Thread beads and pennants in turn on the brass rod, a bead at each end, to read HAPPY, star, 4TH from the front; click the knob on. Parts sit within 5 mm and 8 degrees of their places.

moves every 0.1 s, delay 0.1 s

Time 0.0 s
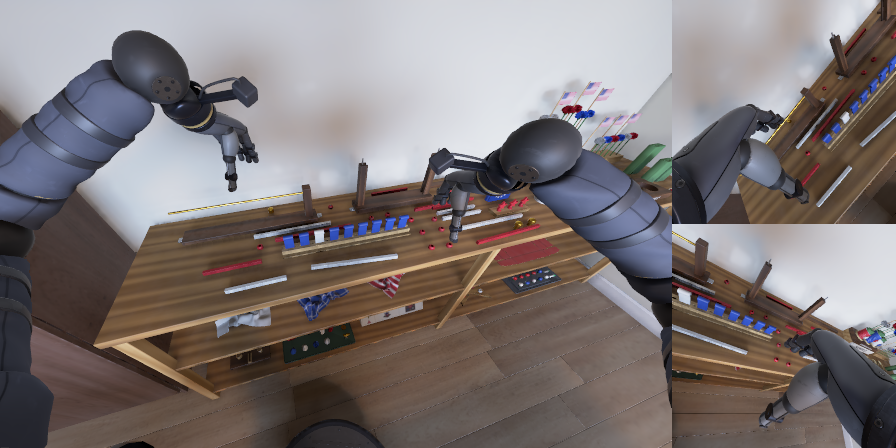C543 R557579339500600500508500600096t515488623i521606624m504606625r487607622l472604602e618569280 L449561356500600500492500400096t515512623i521394624m504394625r487393622l472396602e385551297 E504543

hold
E509500
E530501
E561503
E594504
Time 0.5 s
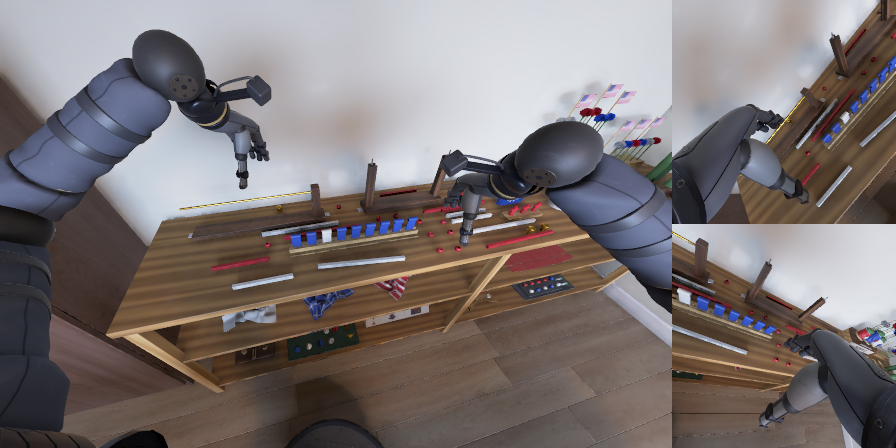C543 R565579334500600500515500599096t515488623i521606624m504606625r487607622l472604602e621569271 L458561360500600500485500401096t515512623i521394624m504394625r487393622l472396602e390551305 E508543

E621506
E638506
E643506
E636506
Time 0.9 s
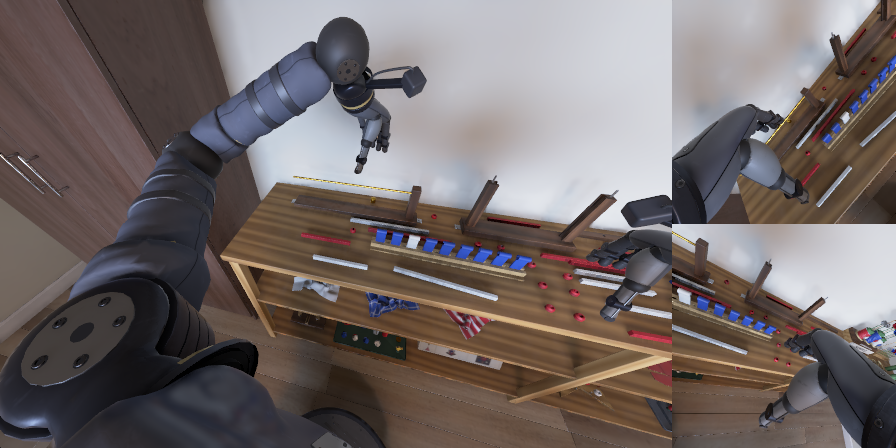C544 R609579287500600500562500578096t515488623i521606624m504606625r487607622l472604602e626569204 L530561362500600500437500422096t515512623i521394624m504394625r487393622l472396602e443551349 E538544

E617505
E589504
E554503
hold
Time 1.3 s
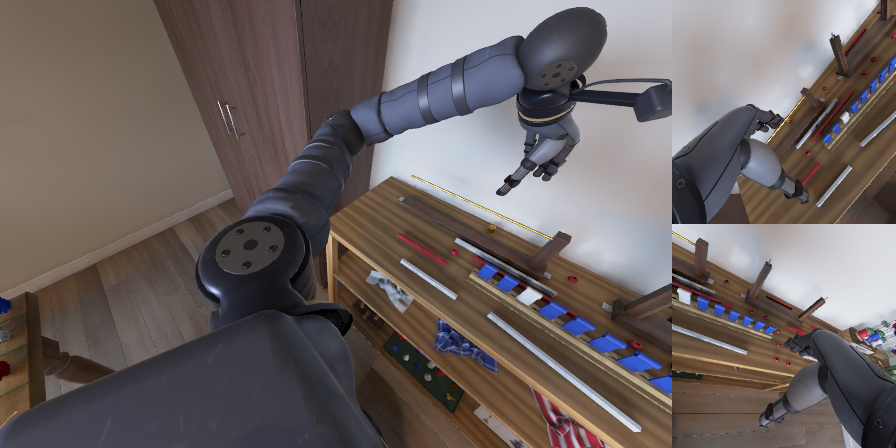C546 R624578227500600500592500539096t515488623i521606624m504606625r487607622l472604602e599568146 L589560332500600500408500461096t515512623i521394624m504394625r487393622l472396602e507550360 E567546

hold
hold
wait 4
Li499500500m500505500r500501500
Li497500500m500529496r500518501l500505503
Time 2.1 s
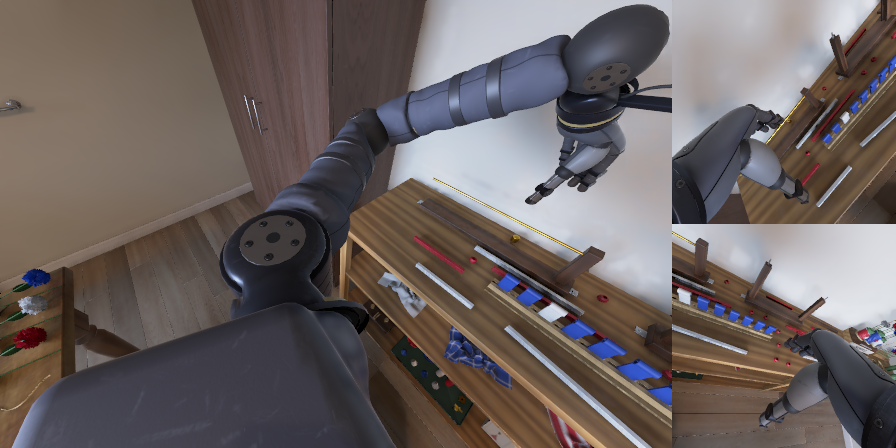C546 R623578220500600500594500534096t515488623i521606624m504606625r487607622l472604602e595568141 L595560326500600500406500466096t515512623i521394624m504394625r487393622l472396602e515550360 E570546

Li496500500m501554477r500547490l503533506
Li495500500m502553460r502563461l507560489
Lm502533455r503546449l507558460
Lm501511470r502520460l503531454
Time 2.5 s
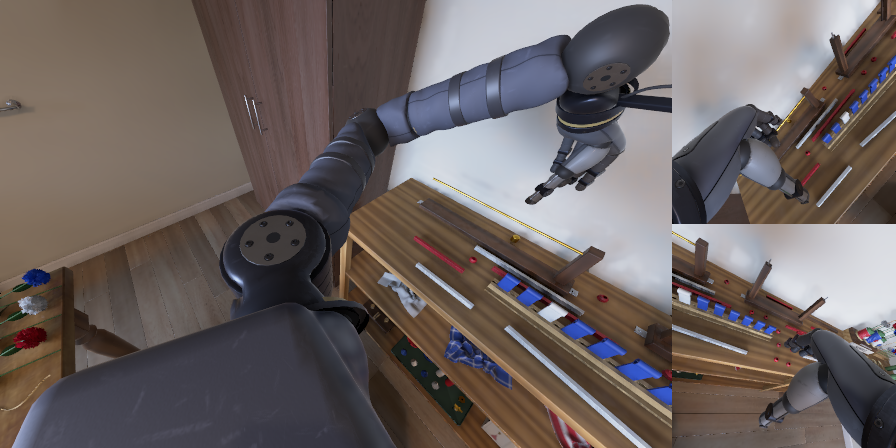C546 R623578220500600500594500534096t515488623i521606624m504606625r487607622l472604602e595568141 L595560326500600500406500466074t515512623i516395624m505451596r489452599l477443602e515550360 E570546

Lm500501488l501506468
Lm500500496l500500491
Lr500500495l500500496
B502500498
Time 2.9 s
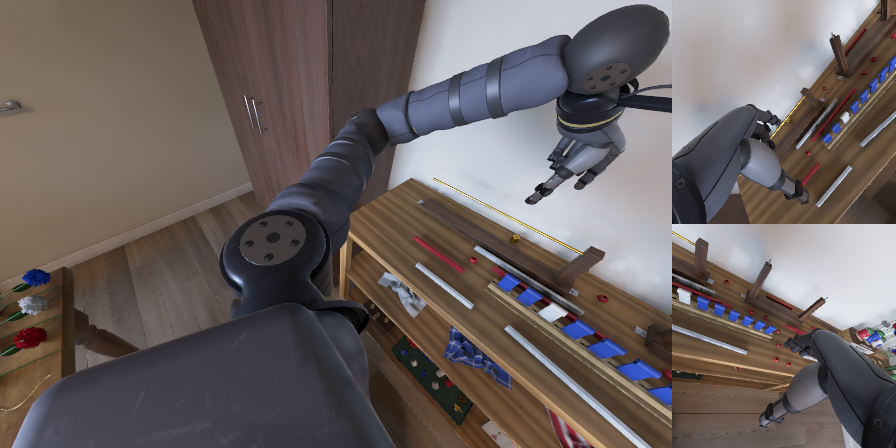C546 R623578220500600500594500534096t515488623i521606624m504606625r487607622l472604602e595568141 L595560326500600500406500466072t515512623i515395624m506456575r490460571l478462562e515550360 E570546

Lr500500498 B510500490
Lr500500498 B522500478
R504502500 L505502500 B534499465
L508503500 B545498454
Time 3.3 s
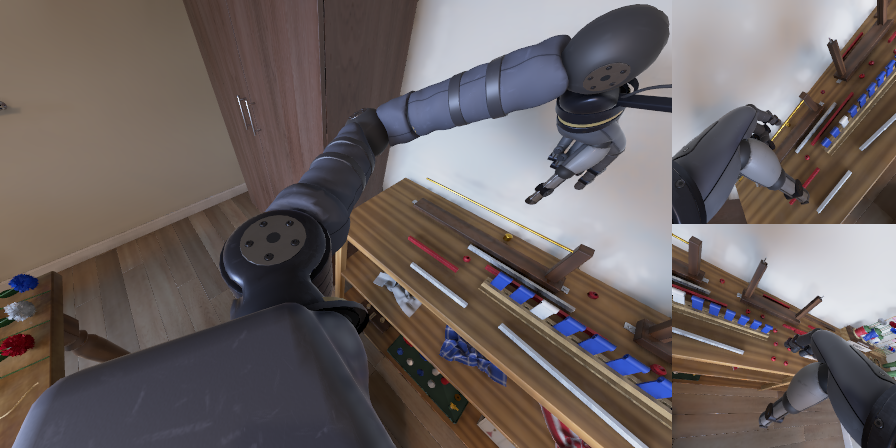C546 R624577220501600500594499534096t515488623i521606624m504606625r487607622l472604602e597568140 L596560326501600500406501466072t515512623i515395624m506456574r490460567l478461560e521550360 E570546

R506503499 B553497447
B558497444
R500500498 B560497442
L499499498 B559497442
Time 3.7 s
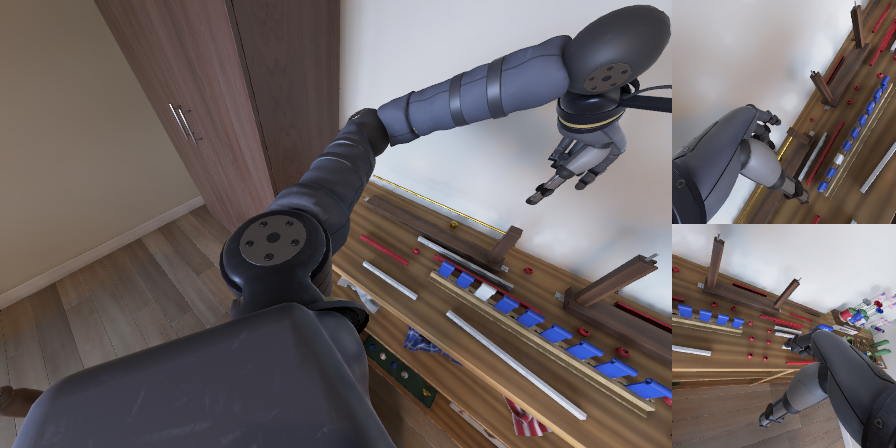C546 R623578220500600500594500534096t515488623i521606624m504606625r487607622l472604602e595568139 L595560326500600500406500466072t515512623i515395624m506456574r490460566l478461560e521550360 E570546

B555497445
B548498452
B539498462
L496498500 B528499472
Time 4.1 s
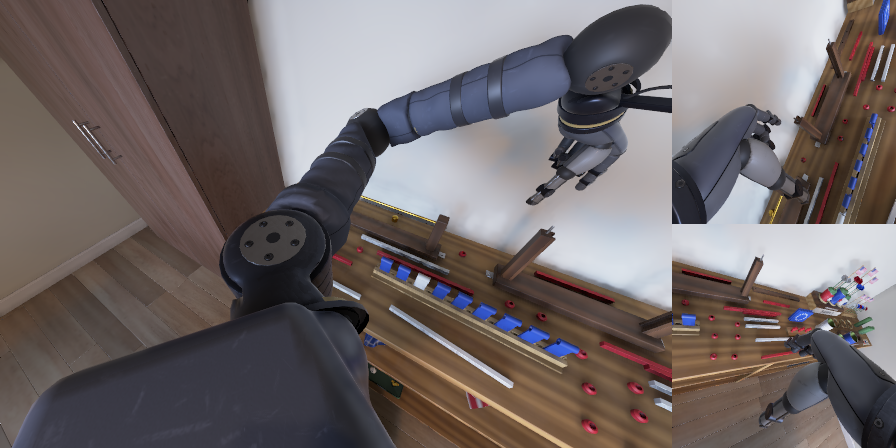C546 R623578220500600500594500534096t515488623i521606624m504606625r487607622l472604602e593568140 L595561326500600500406500466072t515512623i515395624m506456574r490460566l478461560e514550359 E570546

B516499485
R495497501 L493498501 B505500493
L494498501 B499500484
L497498499 B497500466
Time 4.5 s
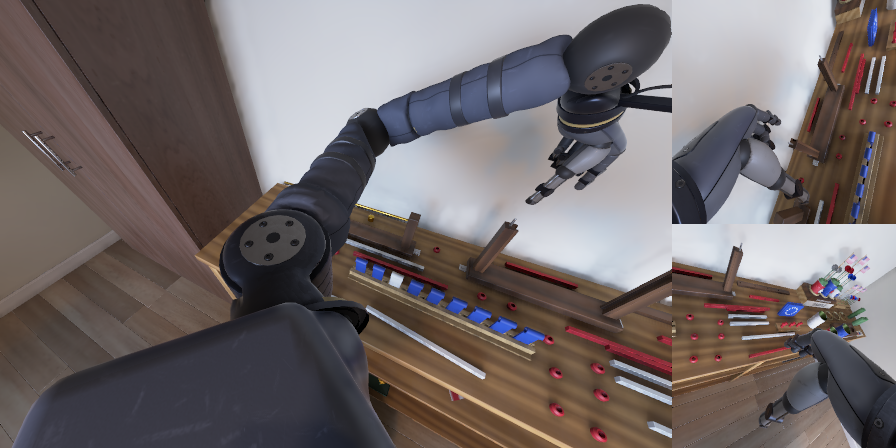C546 R623578220500600500594500534096t515488623i521606624m504606625r487607622l472604602e593568139 L595560326500600500406500466072t515512623i515395624m506456574r490460566l478461560e515550359 E570546

R500500497 B497500449
R503502495 L504500495 B497500440
B497500439
B497500445
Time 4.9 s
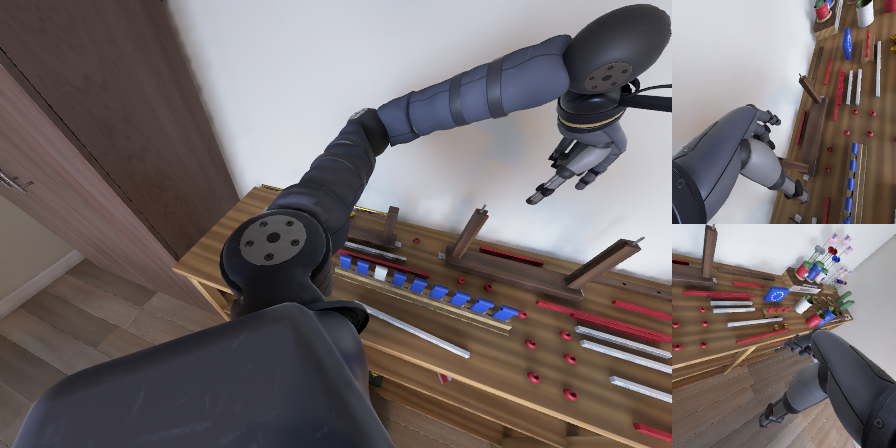C546 R623578220500600500594500534096t515488623i521606624m504606625r487607622l472604602e594568140 L595560326500600500406500466072t515512623i515395624m506456574r490460566l478461560e515550360 E570546

B498500456
B499500473
R500500503 L499501503
L500501503
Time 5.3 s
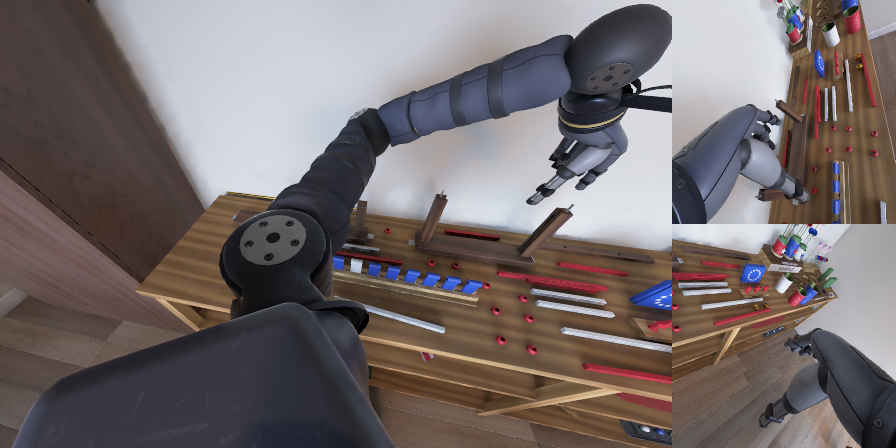C546 R623578220500600500594500534096t515488623i521606624m504606625r487607622l472604602e595568141 L595560326500600500406500466072t515512623i515395624m506456574r490460566l478461560e515550360 E570546

hold
hold
hold
hold
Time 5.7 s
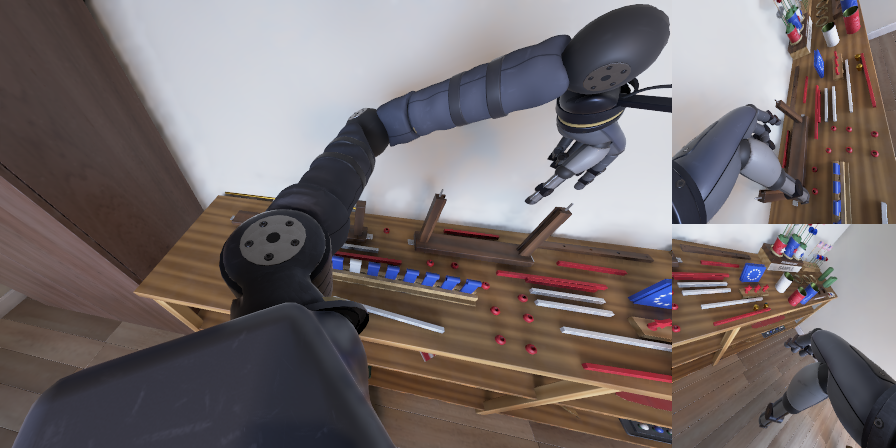C546 R623578220500600500594500534096t515488623i521606624m504606625r487607622l472604602e595568140 L595560326500600500406500466072t515512623i515395624m506456574r490460566l478461560e515550360 E570546

hold
hold
hold
hold
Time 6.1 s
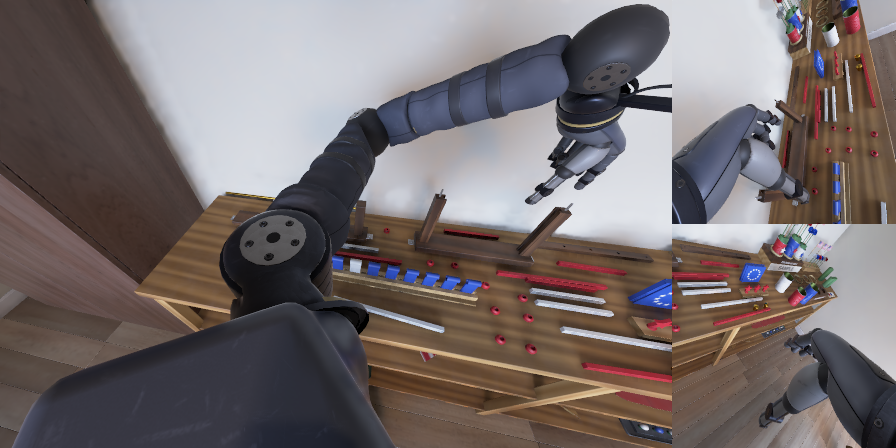C546 R623578220500600500594500534096t515488623i521606624m504606625r487607622l472604602e594568141 L595560326500600500406500466072t515512623i515395624m506456574r490460566l478461560e514550360 E570546

hold
hold
hold
hold
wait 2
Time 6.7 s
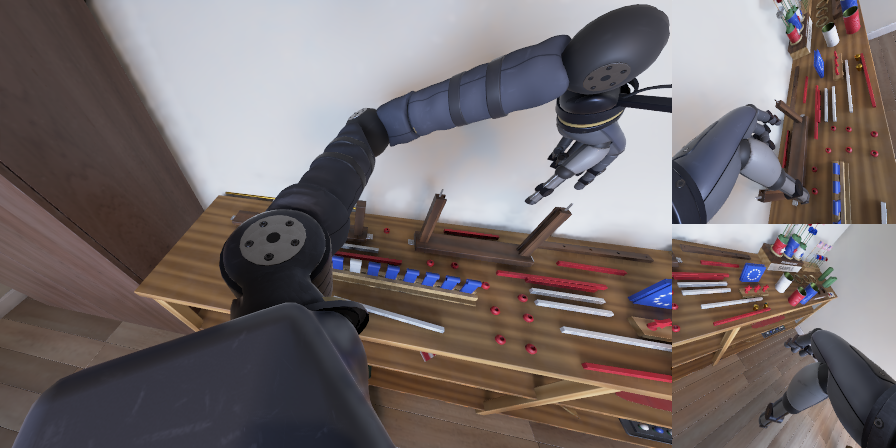C546 R623578220500600500594500534096t515488623i521606624m504606625r487607622l472604602e594568141 L595560326500600500406500466072t515512623i515395624m506456574r490460566l478461560e515550360 E570546

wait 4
L500501499
L500501497499502500500
L501502495498503500500e503506499
L501503494498503499500e504511499
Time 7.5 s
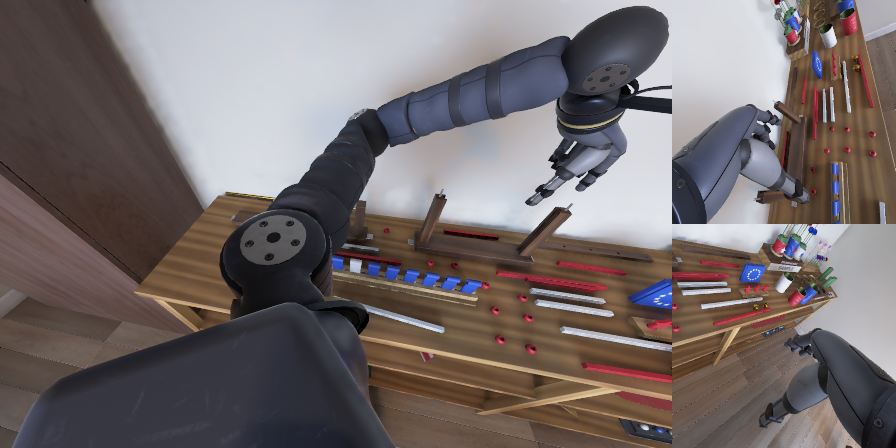C546 R623578220500600500594500534096t515488623i521606624m504606625r487607622l472604602e595568141 L595560325500600499405500468072t515512623i515395624m506456574r490460566l478461560e515550360 E570546

L501505492497504499500e503513498
L501505491496505499500e502513499
L501506490496505499500e502515499
L500506489495506498500e504517497
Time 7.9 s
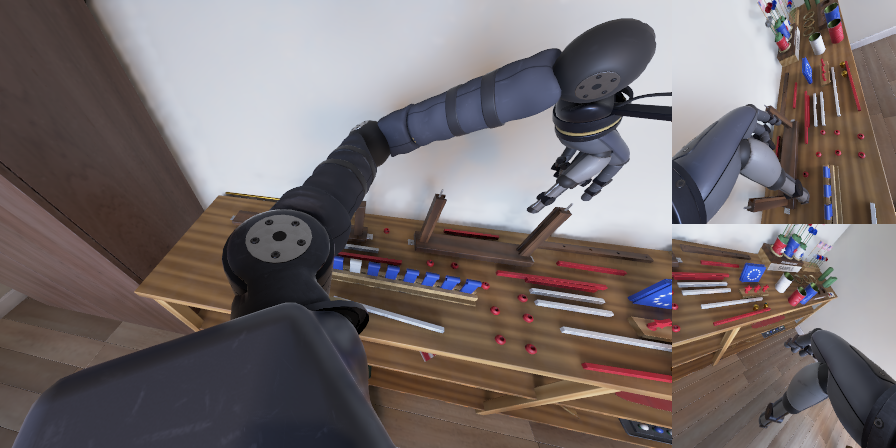C546 R623578220500600500594500534096t515488623i521606624m504606625r487607622l472604602e594568141 L596563322501600494403500474072t515512623i515395624m506456574r490460566l478461560e516556359 E570546

L500507489494506498500e501520498
L500507489494506497500e501521497
L499508489493507497500e501525496
L498508491493507497500e500527495
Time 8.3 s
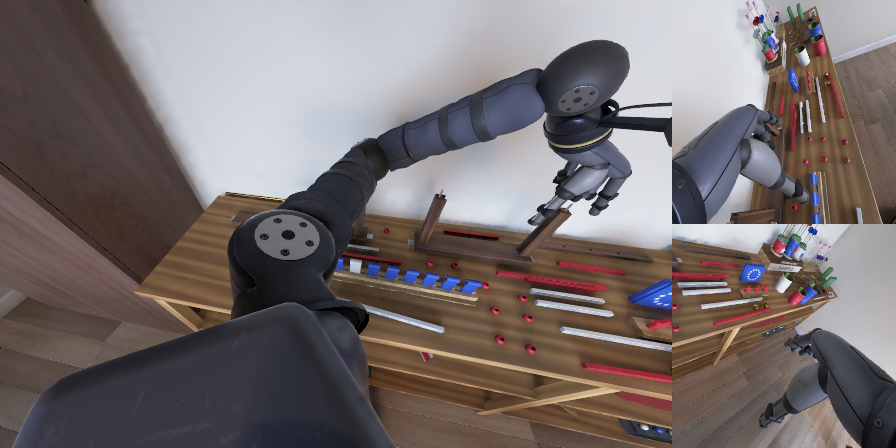C546 R623578220500600500594500534096t515488623i521606624m504606625r487607622l472604602e595568141 L596566316504599484401502485072t515512623i515395624m506456574r490460566l478461560e517567358 E570546

L498508493492506496500e498529494
L497509494491505496500e496531493
L495510496491504496500e494532492
L493510500491503495500e491533491
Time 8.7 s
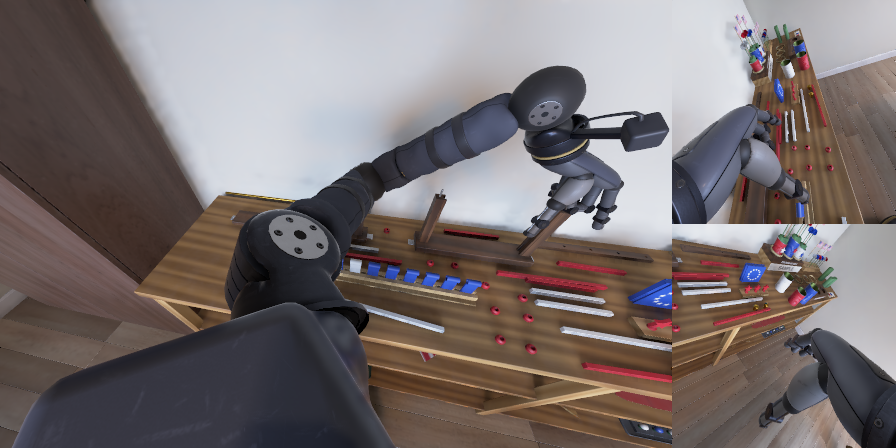C546 R623578220500600500594500534096t515488623i521606624m504606625r487607622l472604602e594568141 L595570312508595471401506492072t515512623i515395624m506456574r490460566l478461560e515581355 E570546

L492510504491503494500e488535490
L491512507490501494500e485535488
L489513511490499495500e482534487
L487515515491498495500e478533486
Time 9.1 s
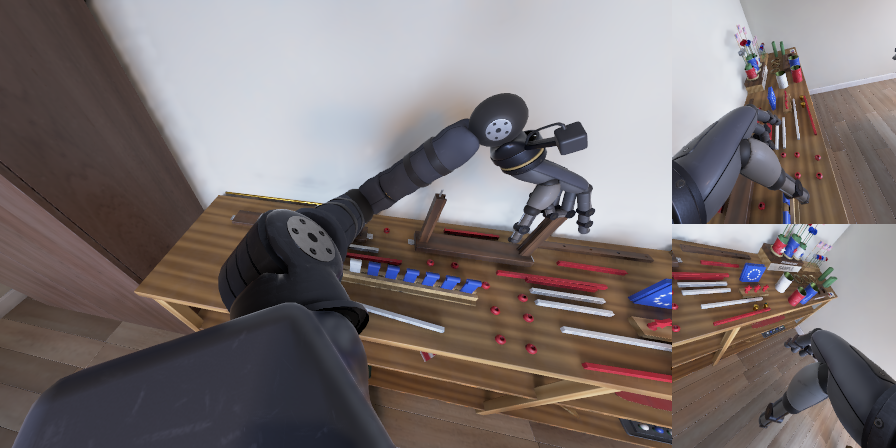C546 R623578220500600500594500534096t515488623i521606624m504606625r487607622l472604602e594568141 L592574314515589458401513493072t515512623i515395624m506456574r490460566l478461560e511592351 E570546

L484517518492497495500e475533484
L481518521493495495500e472532483
L478520525494493495500e468529482
L475522528495491496500e465527480
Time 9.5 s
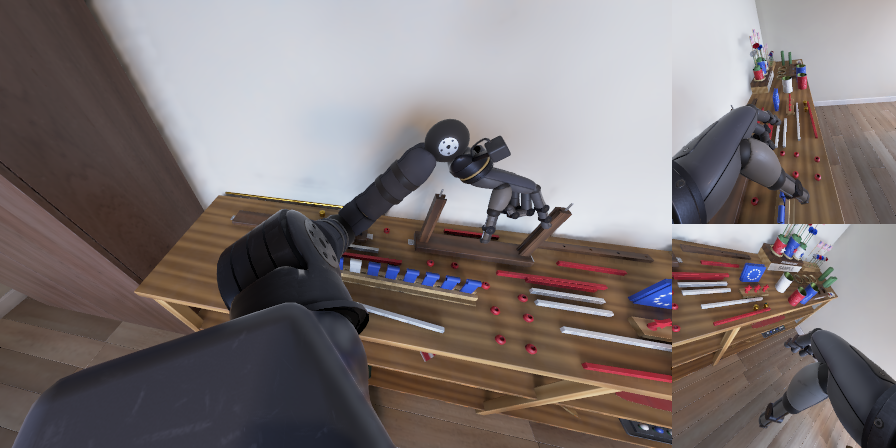C546 R623578220500600500594500534096t515488623i521606624m504606625r487607622l472604602e594568141 L584581323525582449403520485072t515512623i515395624m506456574r490460566l478461560e499607344 E570546

L471523530496490497500e463523479
L466524532497489498500e460520479
L462524533499488499500
L458524533501487500500
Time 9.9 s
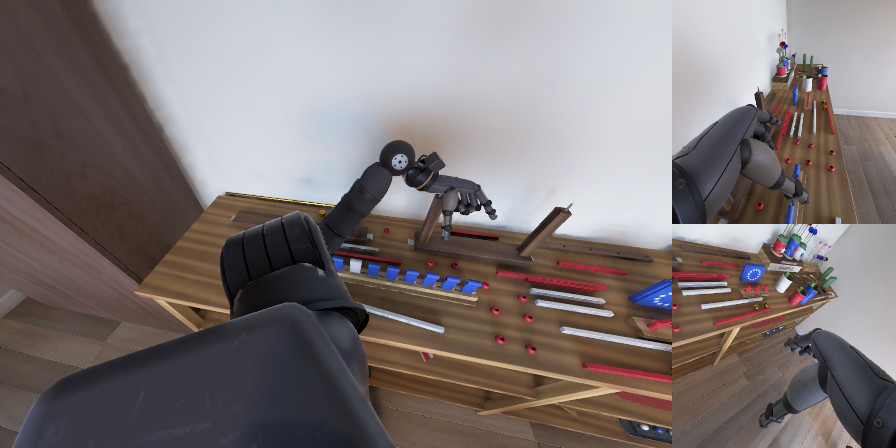C546 R623578220500600500594500534096t515488623i521606624m504606625r487607622l472604602e594568141 L569593339539578450409524466072t515512623i515395624m506456574r490460566l478461560e478620332 E570546

L454523532502487501500e455508476
L450521531503487503500e454503477
L446519529504486504500e455500476
L442516526505486505500e456498474
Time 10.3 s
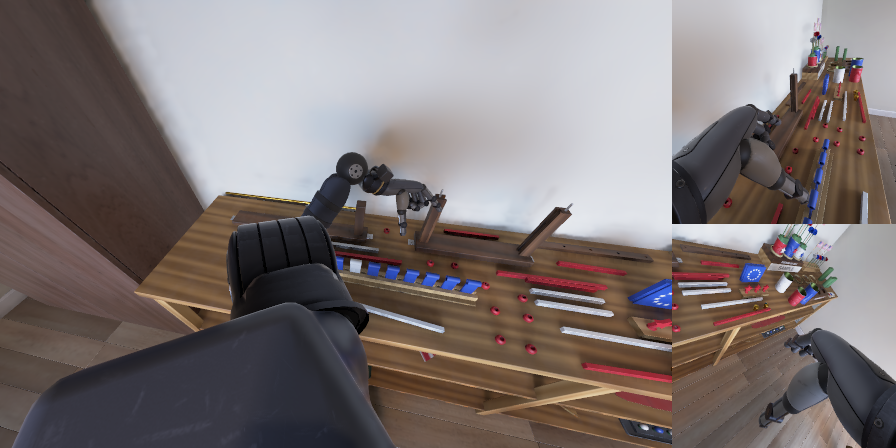C546 R623578220500600500594500534096t515488623i521606624m504606625r487607622l472604602e595568141 L547603353546581463418523448072t515512623i515395624m506456574r490460566l478461560e458622321 E570546

L440513521504487505500e459496472
L440509515503488505500e464495469
L440507509501488505500e471496467
L442505501498488504500
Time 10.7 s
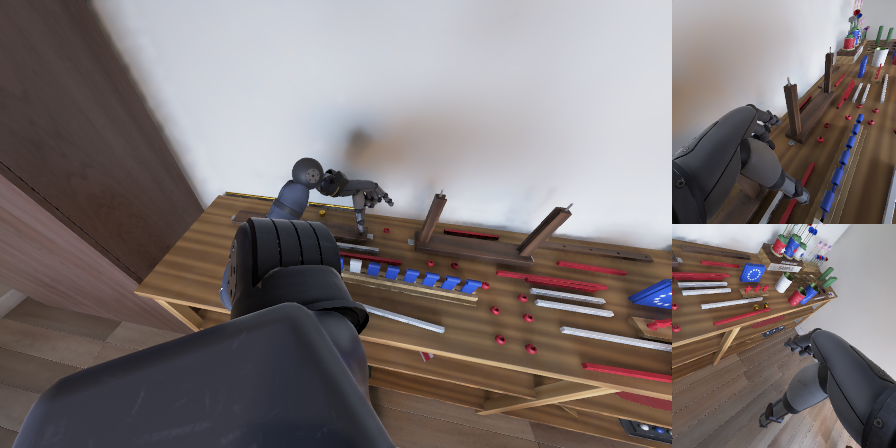C546 R623578220500600500594500534096t515488623i521606624m504606625r487607622l472604602e595568141 L520608361546585476428520434072t515512623i515395624m506456574r490460566l478461560e442620307 E570546

L445504495496489503500
L449504490495490502500
L452504485495491501500e492500463
L456503482494491501500e496501465
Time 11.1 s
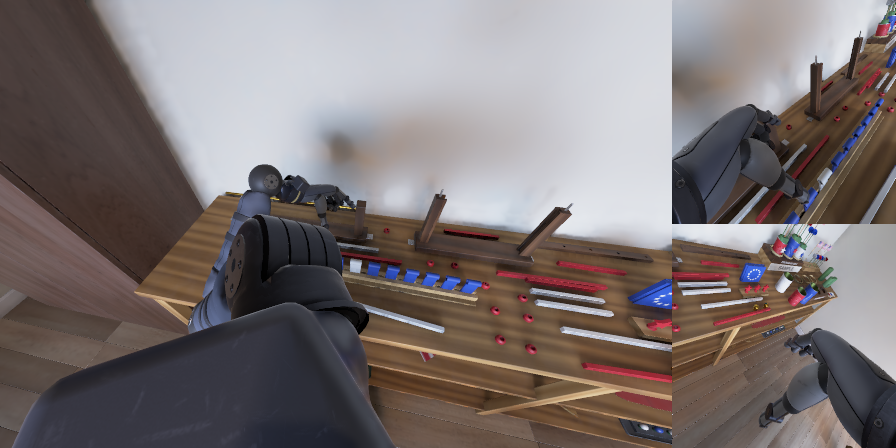C546 R623578220500600500594500534096t515488623i521606624m504606625r487607622l472604602e595568141 L496609358547585479440514422072t515512623i515395624m506456574r490460566l478461560e435620291 E570546

L461503480494492501500e497499467
L465502479494493501500e497498470
L469502479494494501500e499498472
L474501480495494501500e500498475
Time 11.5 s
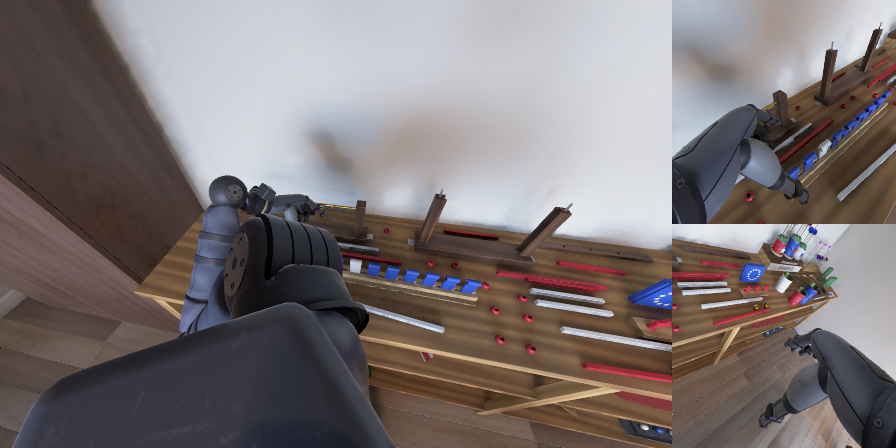C546 R623578220500600500594500534096t515488623i521606624m504606625r487607622l472604602e595568141 L482610350548585478448507415072t515512623i515395624m506456574r490460566l478461560e433619280 E570546

L478500482496495501500e500497479
L482500485497496501500e499497483
L486500487497497501500e500497486
L489500490498498500500
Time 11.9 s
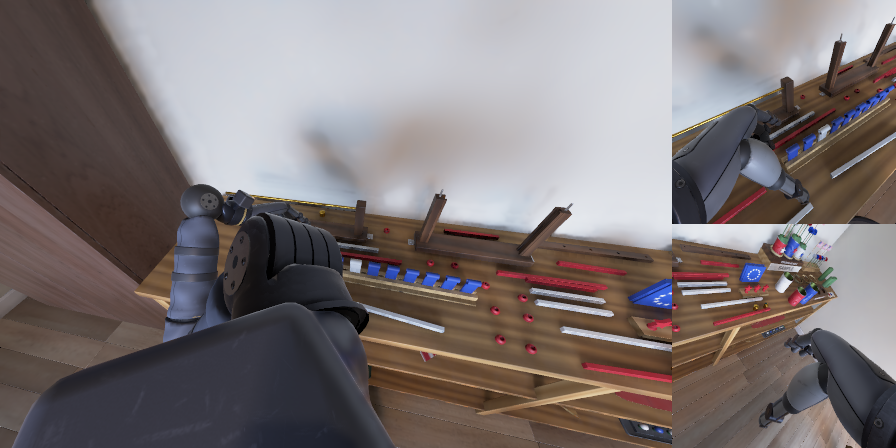C546 R623578220500600500594500534096t515488623i521606624m504606625r487607622l472604602e595568141 L471610342549584477456501410072t515512623i515395624m506456574r490460566l478461560e434617268 E570546

L493500494499499500500
L496500497
hold
hold
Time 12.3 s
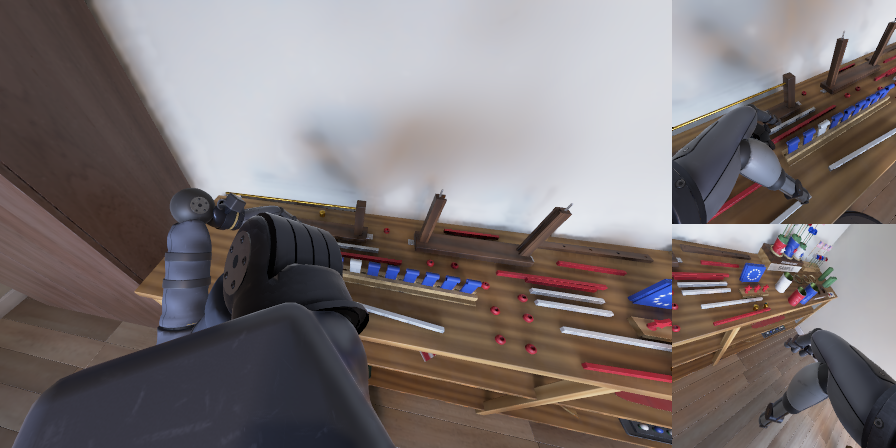C546 R623578220500600500594500534096t515488623i521606624m504606625r487607622l472604602e595568141 L469610340549584477457501410072t515512623i515395624m506456574r490460566l478461560e434617266 E570546

hold
hold
L498507505499498500500t500496501i500509502e509509506
L496516511499497500500t500488502i500517502e520518511
L495524517500496499500t500489501i500516501e528522514
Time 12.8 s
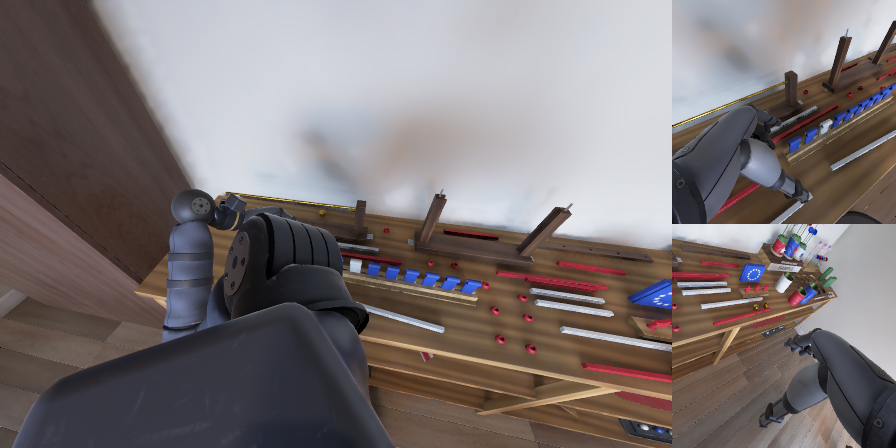C546 R623578220500600500594500534096t515488623i521606624m504606625r487607622l472604602e595568141 L469613342550584477459500409063t515508624i515403626m506456574r490460566l478461560e438621269 E570546

L493530521500495499500t500487500i500511500e526518512
L491536526500494500500t500490500i500511500e519513509
L489542531500492501500t500489500i500512500e515509507
L488545533500491501500t500488500i500511500e514507508
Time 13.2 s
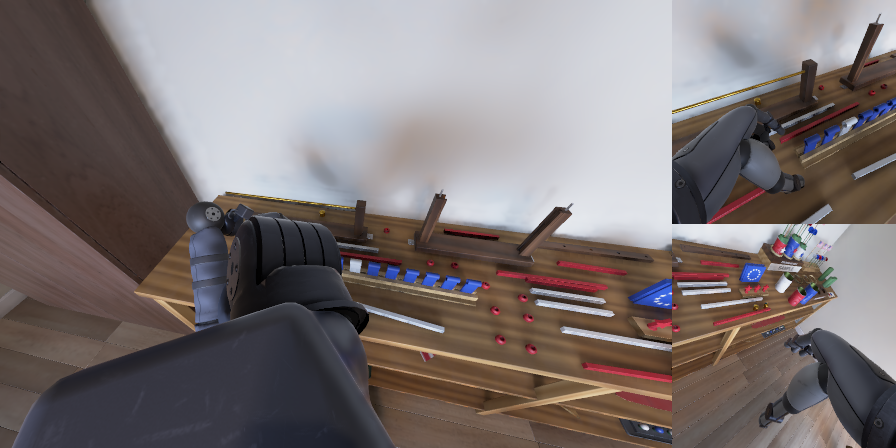C546 R623578220500600500594500534096t515488623i521606624m504606625r487607622l472604602e594568141 L465626352552583481466500406044t515495625i515417626m506456574r490460566l478461560e446626272 E570546

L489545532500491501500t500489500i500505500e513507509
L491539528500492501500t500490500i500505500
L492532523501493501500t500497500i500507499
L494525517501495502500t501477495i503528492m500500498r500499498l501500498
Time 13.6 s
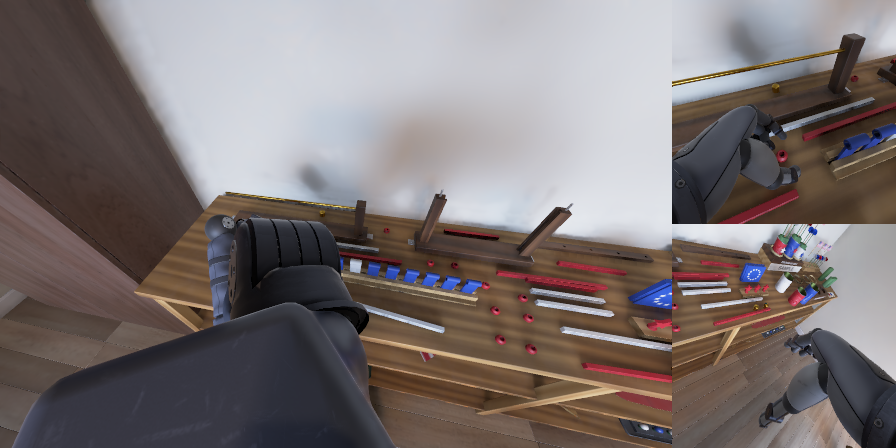C546 R623578220500600500594500534096t515488623i521606624m504606625r487607622l472604602e594568140 L461646366554583488479499402025t515482625i515427625m506456574r490460566l478461560e452630277 E570546

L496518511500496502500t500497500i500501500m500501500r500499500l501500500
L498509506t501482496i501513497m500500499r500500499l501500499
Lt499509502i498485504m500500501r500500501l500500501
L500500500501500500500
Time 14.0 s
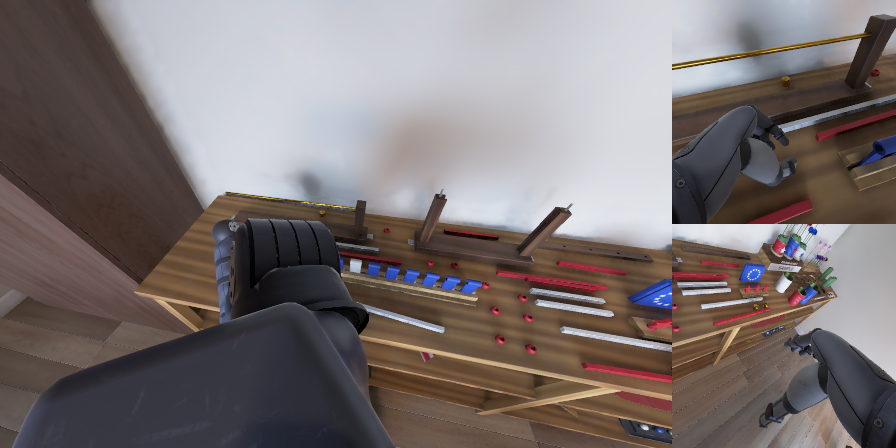C546 R623578220500600500594500534096t515488623i521606624m504606625r487607622l472604602e595568141 L460652370553584489482499402005t516468623i516440623m506456573r490460565l479461559e453630279 E570546

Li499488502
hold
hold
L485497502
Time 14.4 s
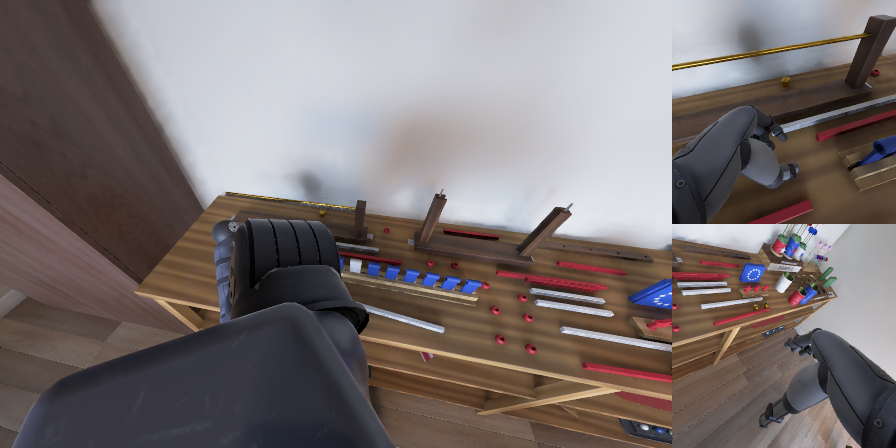C546 R623578220500600500594500534096t515488623i521606624m504606625r487607622l472604602e595568141 L460652370553584490482500402022t515479625i515428625m506456574r490460566l479461560e453630279 E570546

L468495503
L456494504
L450494504e475487515
L454494504
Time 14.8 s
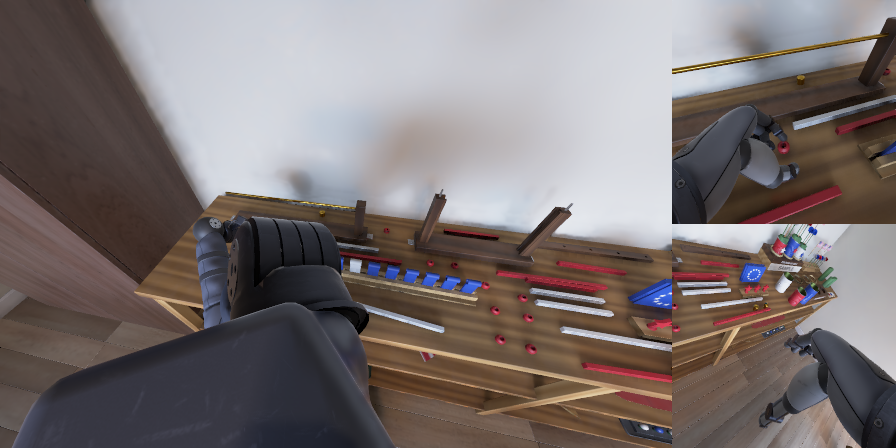C546 R623578220500600500594500534096t515488623i521606624m504606625r487607622l472604602e595568141 L445650371553584490482500402022t515479625i515428625m506456574r490460566l479461560e446627282 E570546

L465495504
L481497502
L494499500
hold
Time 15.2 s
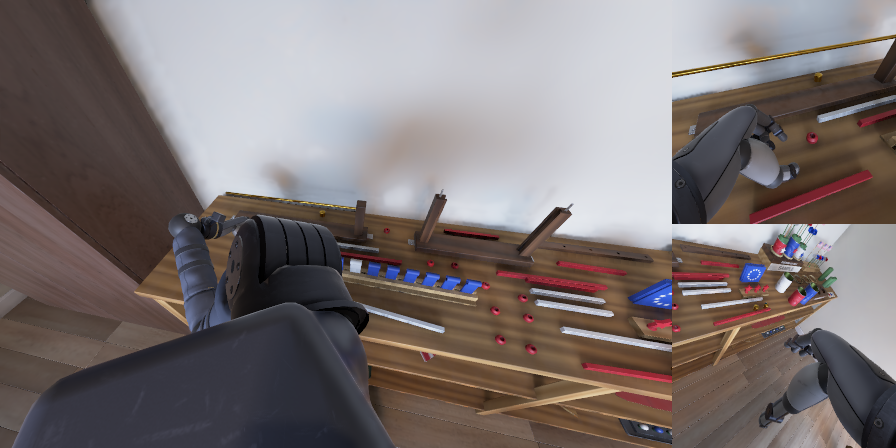C546 R623578220500600500594500534096t515488623i521606624m504606625r487607622l472604602e595568141 L432648372554584490482500402022t515479625i515428625m506456574r490460566l479461560e438622286 E570546

hold
L508501502
L516503504
L520504504
L521505504
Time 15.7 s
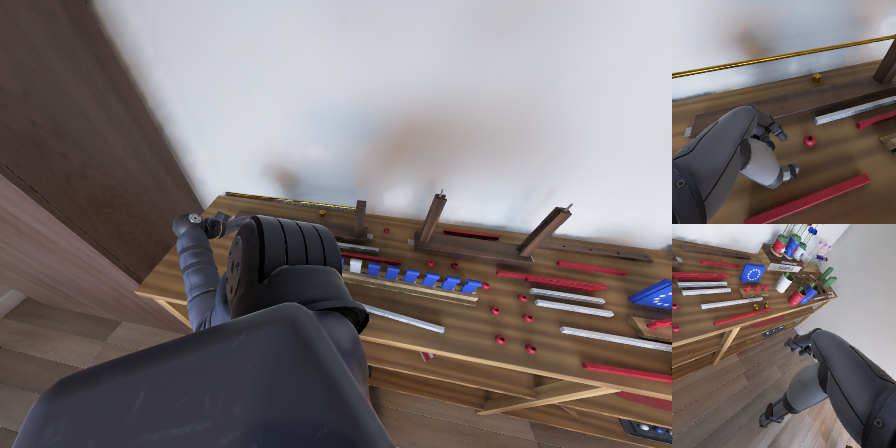C546 R623578220500600500594500534096t515488623i521606624m504606625r487607622l472604602e595568141 L437649373553584490482500402022t515479625i515428625m506456574r490460566l479461560e441624286 E570546

L521505504
L520505505
L518505504
L515505503
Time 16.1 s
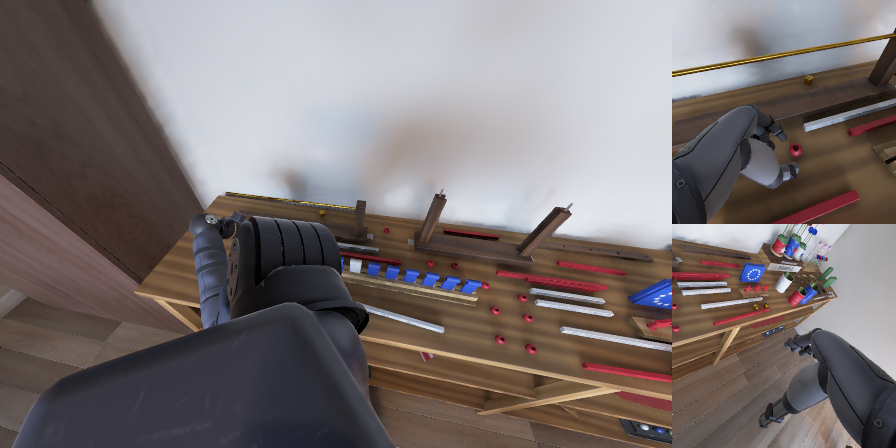C546 R623578220500600500594500534096t515488623i521606624m504606625r487607622l472604602e595568141 L446651375553584490482500402022t515479625i515428625m506456574r490460566l479461560e445626286 E570546

L509503502
hold
L500500500
hold
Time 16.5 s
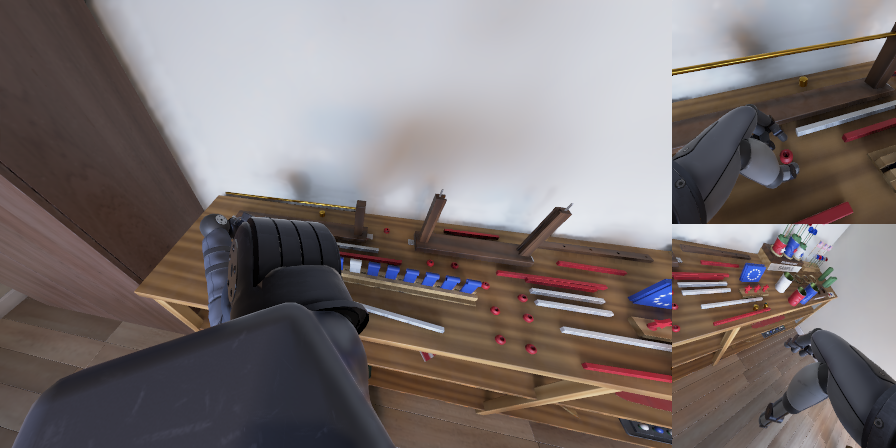C546 R623578220500600500594500534096t515488623i521606624m504606625r487607622l472604602e595568141 L449652376553584490482500402022t515479625i515428625m506456574r490460566l479461560e446627286 E570546

L500501500
L500506502
L500512503
L499515504501500500500
L499516504e506503505
